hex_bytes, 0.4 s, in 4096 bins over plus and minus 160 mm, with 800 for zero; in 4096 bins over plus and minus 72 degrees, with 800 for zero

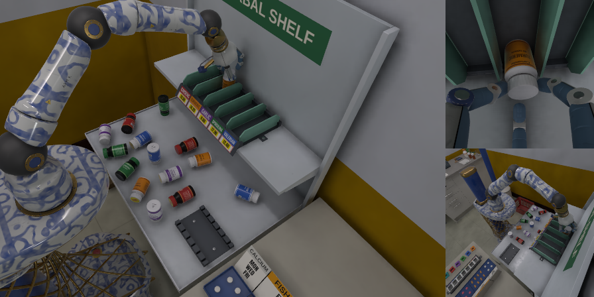R 70 666 945, 35 87 35, -13 -33 94, 37, tips 0 -25 146, 28 17 148, -19 10 146. Base. Camera 1728, 4 76 65, 100 -5 0

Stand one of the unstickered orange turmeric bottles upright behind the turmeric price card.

800800800800800800B3C80078E80286B85B813800800800800800800
